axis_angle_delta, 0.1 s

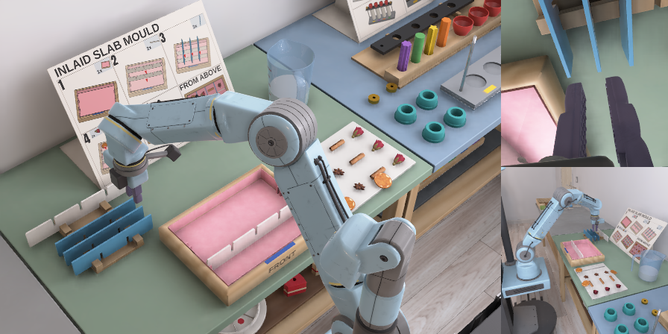R 590 148 886, 0 0 -100, 100 0 0, 16. Base. Camera -341 642 2014, 53 -46 -71, -65 -76 0

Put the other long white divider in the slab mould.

position: 4.2 3.2 0.0; rotation: 0.30 -0.95 0.07 0.2
base: 0.0 0.0 0.0
